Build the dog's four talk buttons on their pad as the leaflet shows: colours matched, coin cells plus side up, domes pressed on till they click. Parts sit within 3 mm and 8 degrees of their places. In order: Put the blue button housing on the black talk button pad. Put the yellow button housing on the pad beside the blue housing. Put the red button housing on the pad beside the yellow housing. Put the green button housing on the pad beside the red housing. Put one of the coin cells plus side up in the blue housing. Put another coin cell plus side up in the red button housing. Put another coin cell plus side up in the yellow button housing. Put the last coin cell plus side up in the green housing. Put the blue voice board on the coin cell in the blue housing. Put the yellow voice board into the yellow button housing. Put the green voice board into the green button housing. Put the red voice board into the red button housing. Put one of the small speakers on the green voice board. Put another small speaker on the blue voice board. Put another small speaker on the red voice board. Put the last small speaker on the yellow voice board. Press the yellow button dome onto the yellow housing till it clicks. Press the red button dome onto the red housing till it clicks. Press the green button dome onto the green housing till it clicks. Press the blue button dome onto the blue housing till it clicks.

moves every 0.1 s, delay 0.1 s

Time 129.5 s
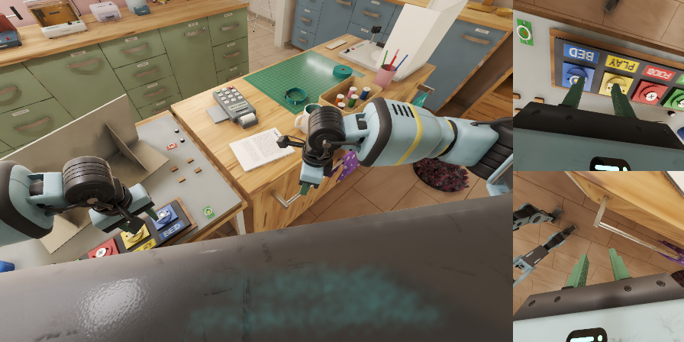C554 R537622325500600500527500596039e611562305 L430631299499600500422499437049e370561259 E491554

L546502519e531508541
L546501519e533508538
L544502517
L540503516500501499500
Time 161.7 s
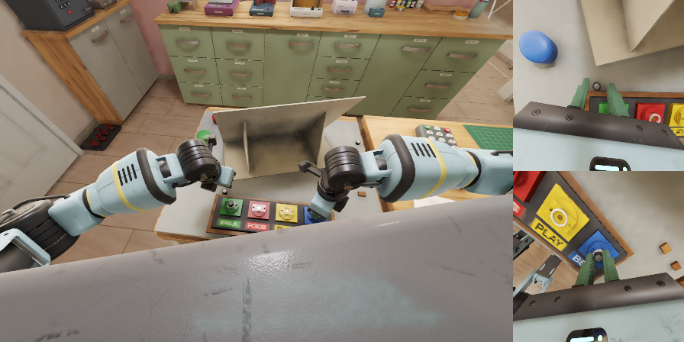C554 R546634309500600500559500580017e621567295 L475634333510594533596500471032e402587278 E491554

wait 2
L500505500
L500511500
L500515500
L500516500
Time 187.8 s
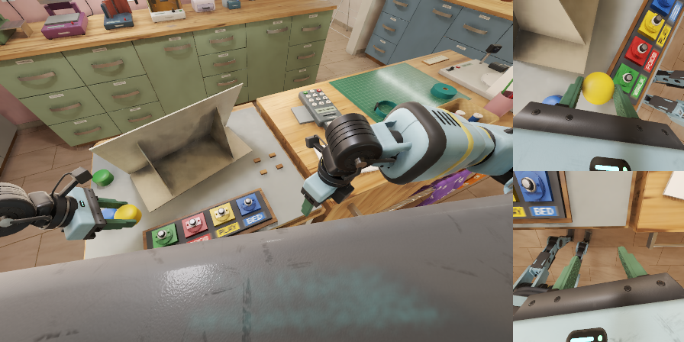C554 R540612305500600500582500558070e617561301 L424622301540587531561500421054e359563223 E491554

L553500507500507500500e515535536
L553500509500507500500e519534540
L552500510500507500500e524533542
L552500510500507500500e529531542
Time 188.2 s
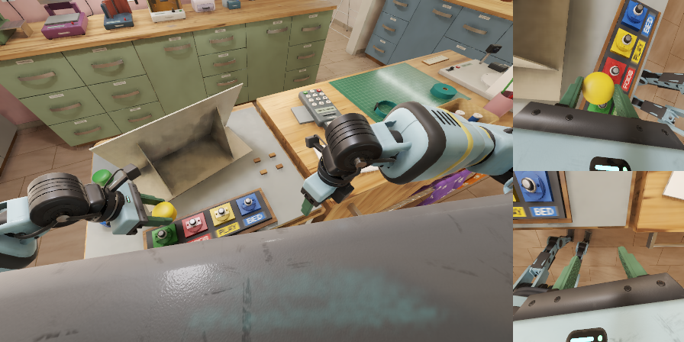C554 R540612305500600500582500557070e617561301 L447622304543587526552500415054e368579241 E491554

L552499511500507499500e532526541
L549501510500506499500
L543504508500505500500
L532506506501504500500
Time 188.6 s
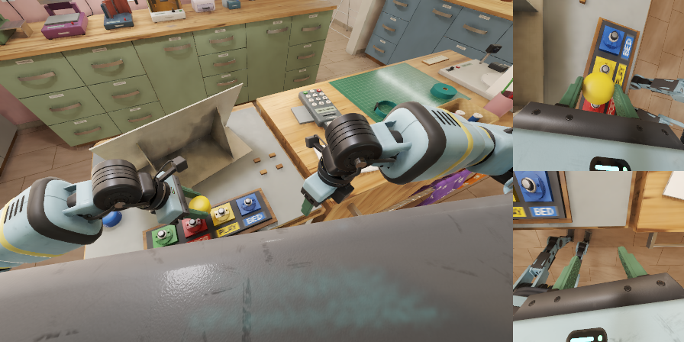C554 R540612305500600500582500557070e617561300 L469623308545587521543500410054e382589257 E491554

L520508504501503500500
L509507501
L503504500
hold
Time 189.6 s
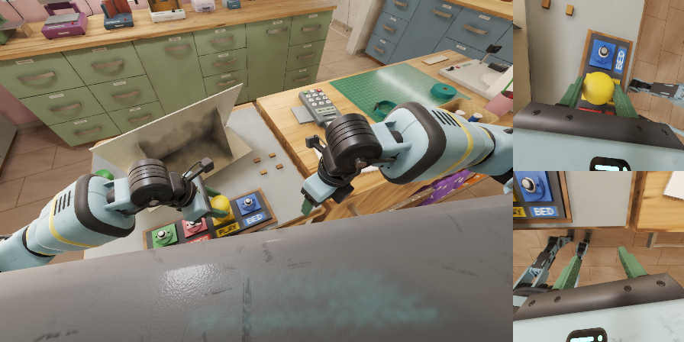C554 R540612305500600500582500557070e617561300 L477626309546586520540500408054e386592260 E491554

L499513500
L499513500
L500512500
L500510500
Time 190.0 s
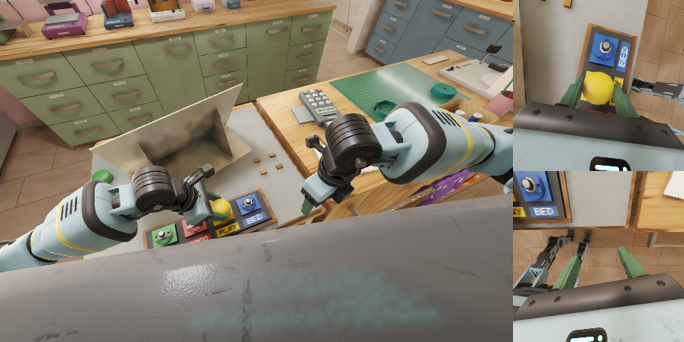C554 R540612305500600500582500557070e617561300 L477632309546586520540500408054e386594257 E491554

L500509500
L500508500
L500508500
L500508500
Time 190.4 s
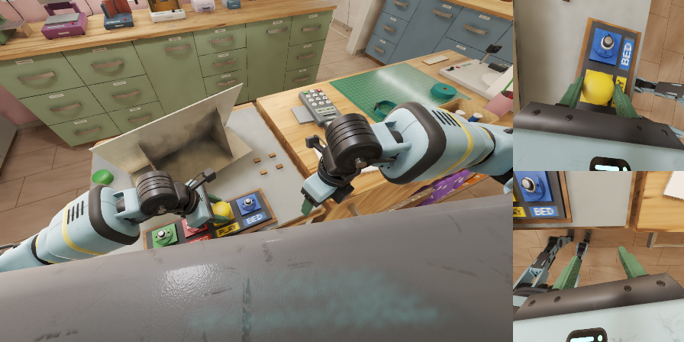C554 R540612305500600500582500557070e617561301 L477635310546586521540501408054e387595257 E491554

L500510500
L500511500
hold
hold
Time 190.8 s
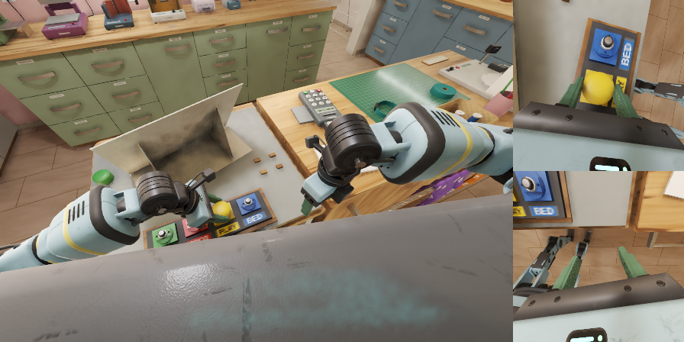C554 R540612306500600500582500557070e617561301 L477635310547586521540500408054e387595257 E491554

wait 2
L500506500
L500501499
L500498499
L500495500
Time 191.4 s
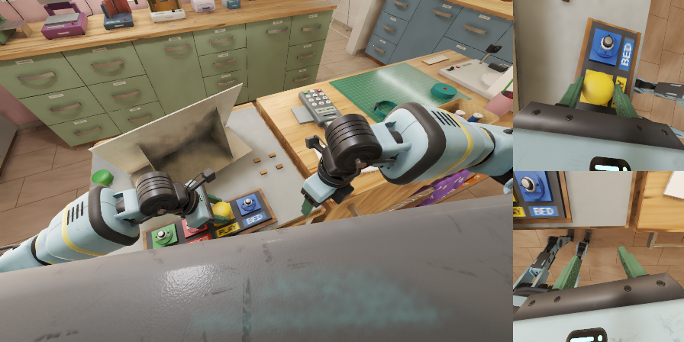C554 R540612305500600500582500557070e617561300 L477635309546586520540500408054e387595256 E491554

hold
L500497500
hold
hold
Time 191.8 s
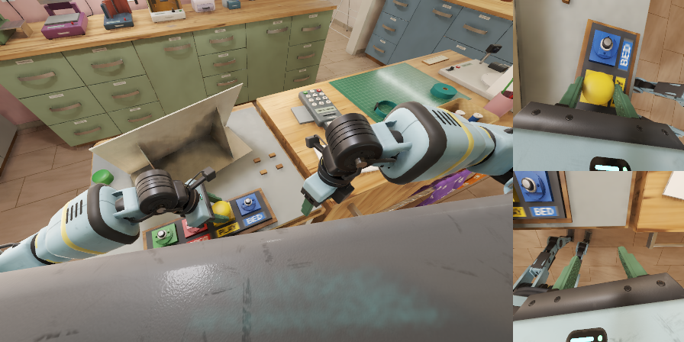C554 R540612305500600500582500557070e617561300 L477634309546586520540500408054e387594257 E491554

hold
L499502500
L499504500
L500504500
R500500500 L500502500500500500510
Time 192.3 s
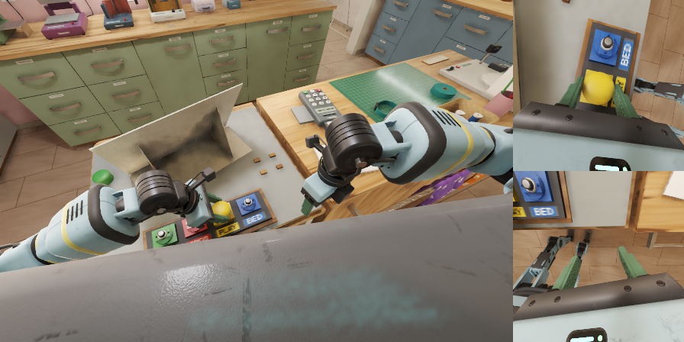C554 R540612305500600500582500557070e617561300 L477635309546586520540500408054e387595257 E491554

L500501500500500500509
hold
hold
L500499499
L500493499
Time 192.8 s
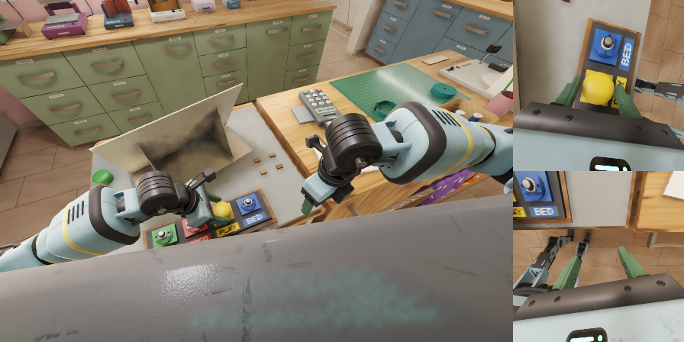C554 R540612305500600500582500557070e617561300 L477635309546586520540500408063e387595257 E491554

L499485500
L493473503
L486463505
L481457507
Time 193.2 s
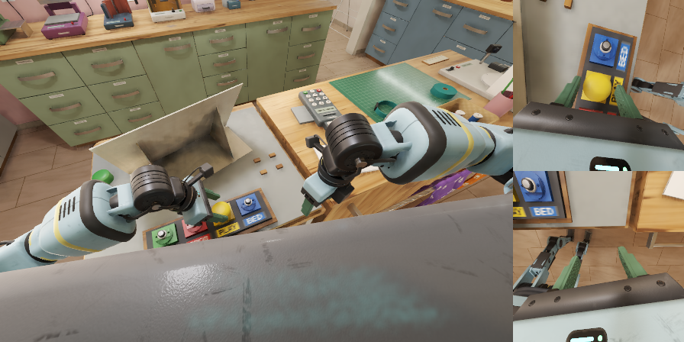C554 R540612305500600500582500557070e617561300 L475626310546586521540501408063e384590259 E491554

L478456508
L476455509500498500500
L475455510500495500500
L475454511500490499500
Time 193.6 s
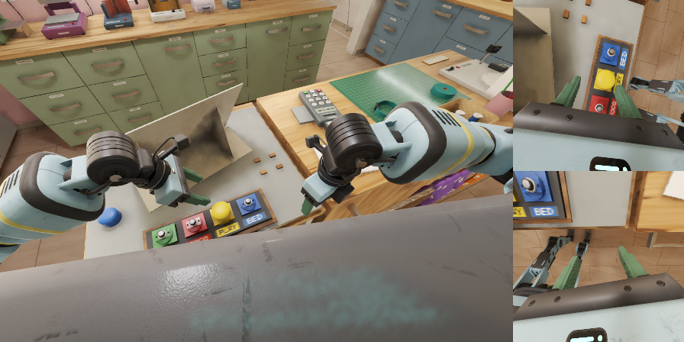C554 R540612305500600500582500557070e617561300 L465606314546586522542501409063e378579260 E491554

L474455511500485498503e486475499
L472457512501482498500
L470458514501482498500
L467460516501482498500
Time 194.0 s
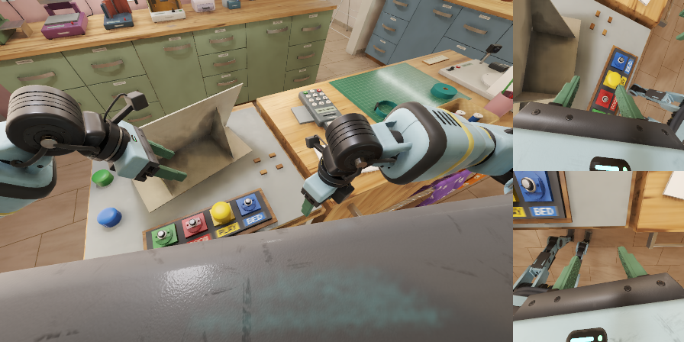C554 R540612305500600500582500557070e617561300 L452586319541585533562500422066e372569259 E491554

L463465518501482499500
L460471520501482499500
L457478522502482499500
L453488524502482499500
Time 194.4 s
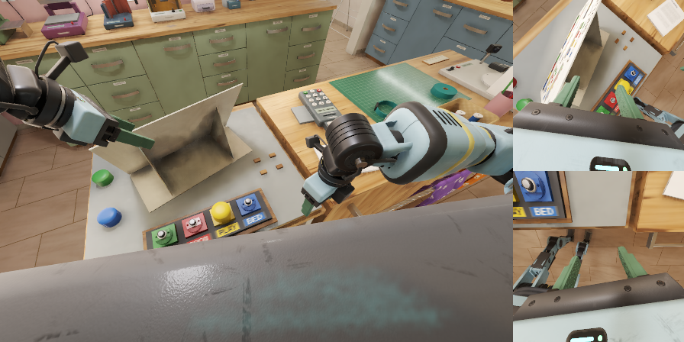C554 R540612305500600500582500557070e617561300 L436571327532583545581500442066e368562256 E491554

L452498526502482499503
L453508527502482499500
L455516527502482499500
L458522527502482500500
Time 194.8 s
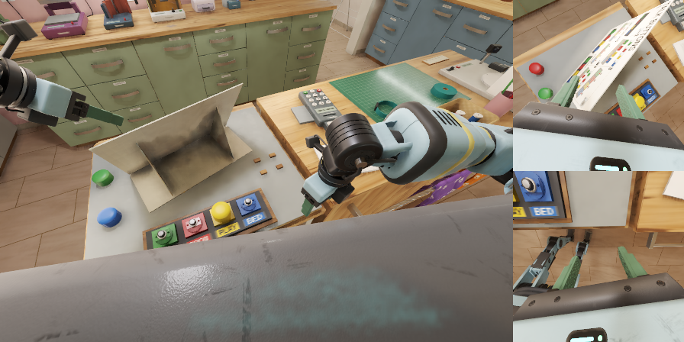C554 R540612305500600500582500557070e617561300 L415572339520582554594499466069e366562251 E491554

L460527527502481500500
L463531526502481500500
L465534525502482500500
L467536524503482500500
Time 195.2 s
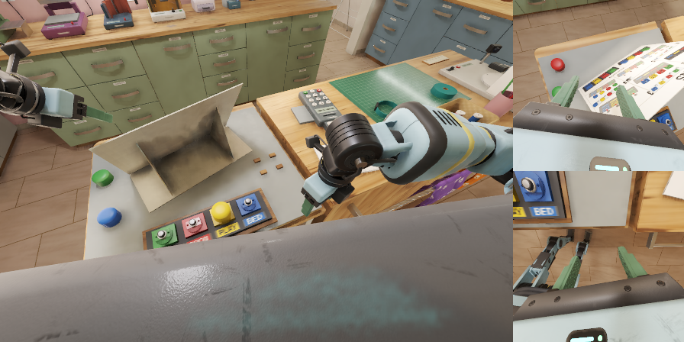C554 R540612305500600500582500557070e617561300 L397584350504580560600500494069e367566251 E491554

L468538524503482500500
L469538524502482501500
L469538523502482501500
L469539523502482501500
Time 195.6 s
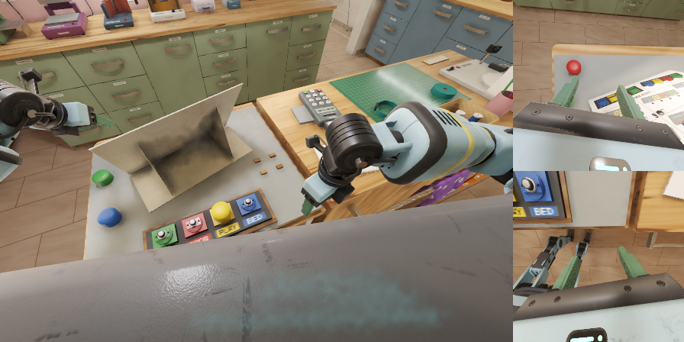C554 R540612305500600500582500557070e617561300 L383600361487578561598500522069e371573255 E491554

L470538523502484501500
L472538523502490500500
L473539523
L476539520
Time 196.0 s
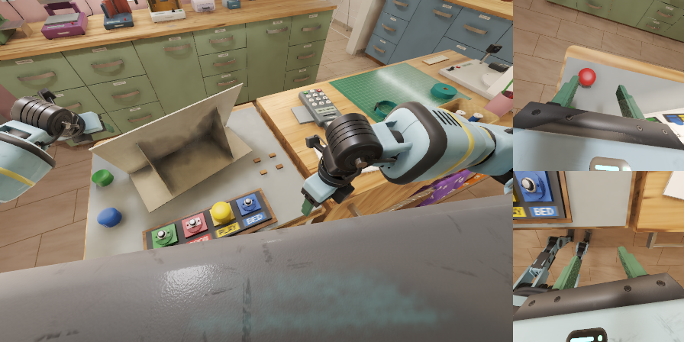C554 R540612305500600500582500557070e617561300 L369617371475577559592499540069e379578263 E491554

L481536517
L488529512
L494522506
L499513502
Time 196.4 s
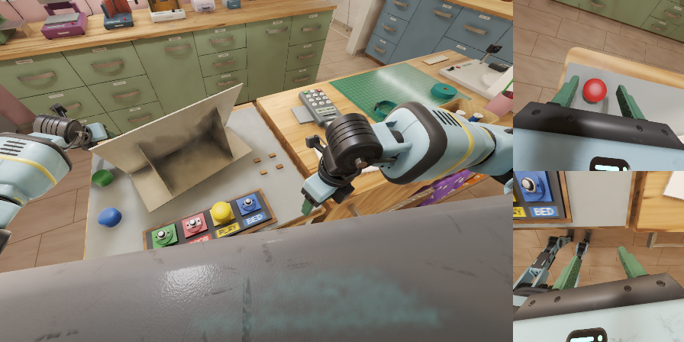C554 R540612305500600500582500557070e617561300 L361631377475577559592499540069e385580269 E491554

L501506501
L500502501
hold
hold
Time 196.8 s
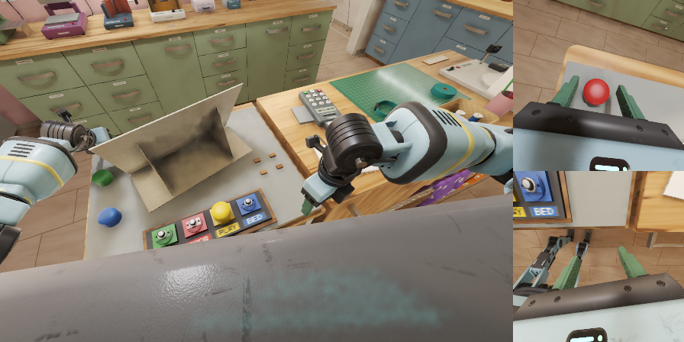C554 R540612305500600500582500557070e617561300 L361634377475577559592499540069e386580269 E491554

L501500500
hold
hold
hold
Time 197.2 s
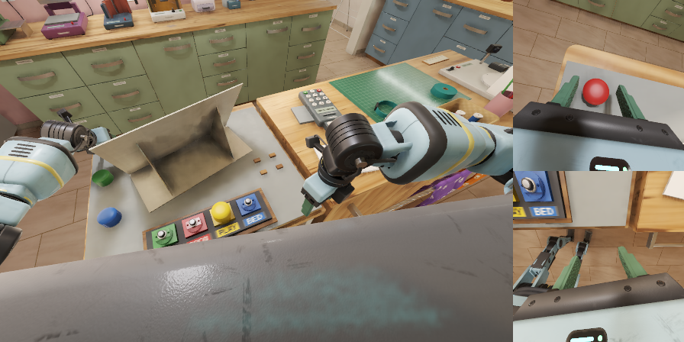C554 R540612305500600500582500557070e617561300 L361634377475577559592499540069e386581269 E491554

hold
hold
L500500501
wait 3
L501505500
L501510500
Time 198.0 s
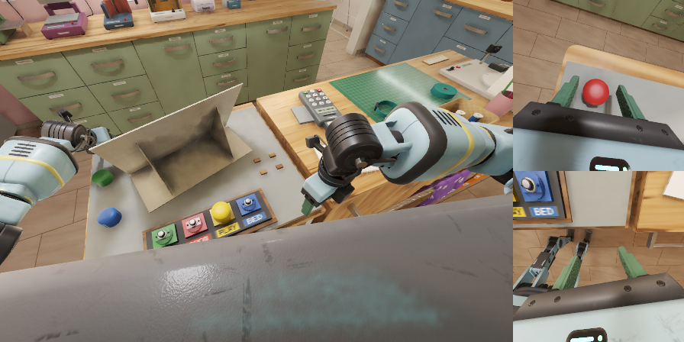C554 R540612305500600500582500557070e617561300 L361634377475576559592499540069e386581270 E491554

L501514499
L500514500
L500513500500500501500
L500510500
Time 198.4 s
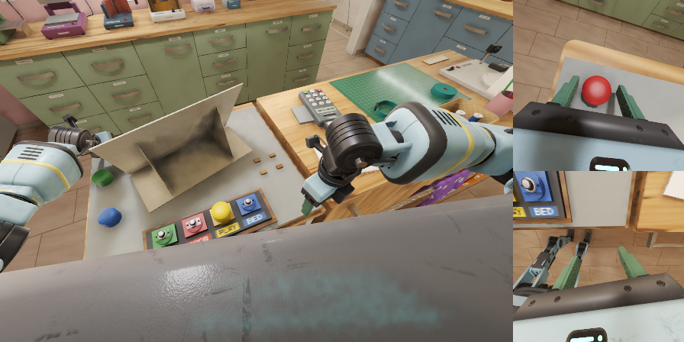C554 R540612305500600500582500557070e617561300 L361640377475577559592500540069e389582270 E491554

L500507500
hold
L500501500
L500500500500500500474
